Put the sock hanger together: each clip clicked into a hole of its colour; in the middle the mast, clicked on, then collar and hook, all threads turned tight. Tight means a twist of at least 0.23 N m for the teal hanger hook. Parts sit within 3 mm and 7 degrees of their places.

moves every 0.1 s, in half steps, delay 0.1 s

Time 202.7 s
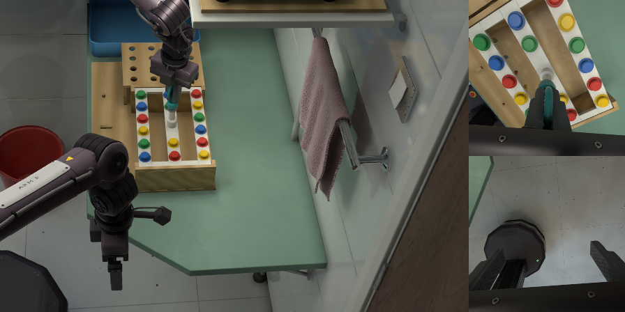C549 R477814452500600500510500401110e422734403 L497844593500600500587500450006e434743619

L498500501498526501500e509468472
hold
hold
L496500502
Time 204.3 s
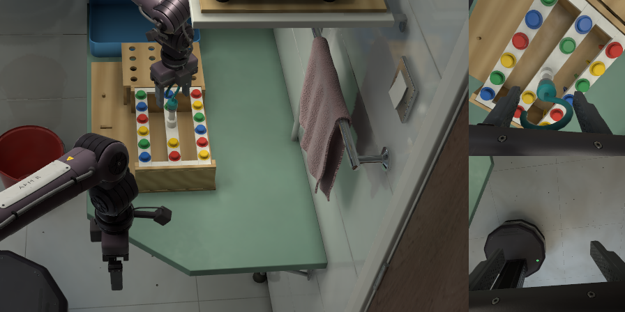C549 R477814452500600500510500401110e422733403 L497844593500600500572500570068e433749622

L498500501500388500500
L498498501500386500500e505506496
L496500502500386500500
L497498499502388499500e505506496
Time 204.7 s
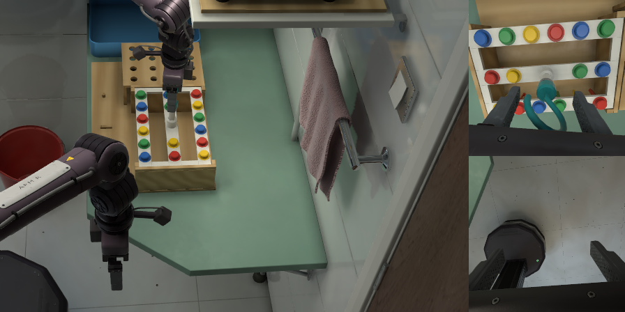C549 R477814452500600500510500401110e422733403 L497844593500600500493500600068e433752623

L496500500500388500500e504492494
L497498499500388500500
L498498501500386500500e506500493
L498500501500386500500
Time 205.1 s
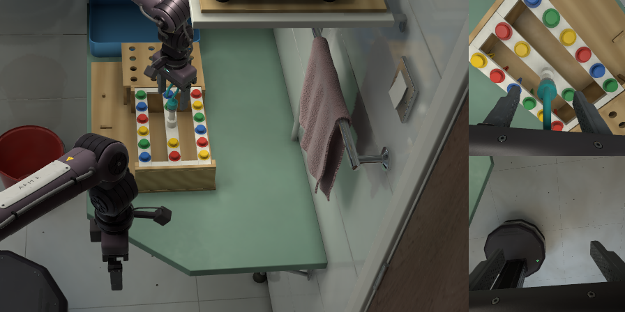C549 R477814452500600500510500401110e422733403 L497845593500600500419500559068e433752624

L498496501500388500500e506498493
L496500502500388500500
L498498501500388500500e506498493
L496500502500386500500
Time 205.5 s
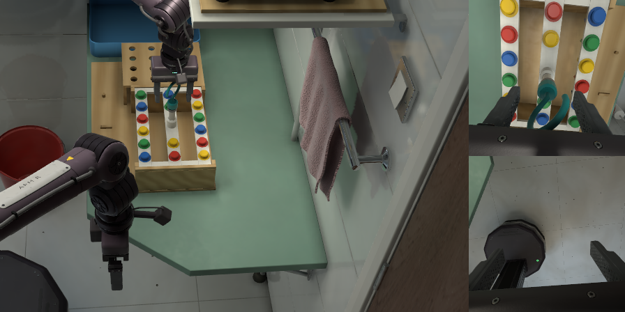C549 R477814452500600500510500401110e422733403 L497845593500600500403500476068e433752624

L499496498500388500500e506498493
L496500500500388500500
L498498501500388500500e506498493
L496500502500386500500
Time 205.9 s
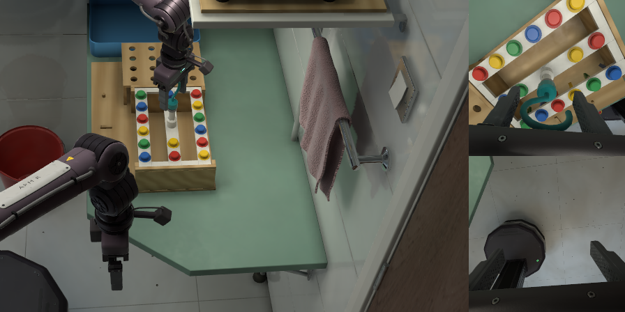C549 R477814452500600500510500401110e422733403 L497844593500600500456500410068e433752624

L500496500500386500500e506498493
L496500502500388500500
L498498501499394498500e502508499
L496500502500422500500
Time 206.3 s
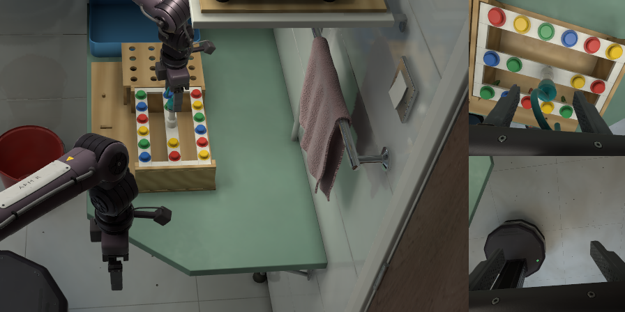C549 R477814452500600500510500401110e422733403 L497844593500600500540500408068e433752623

L498498501500450500500
L497500499500462500500
L497500499500466500500e502542504
L497498499500478500500e502548504
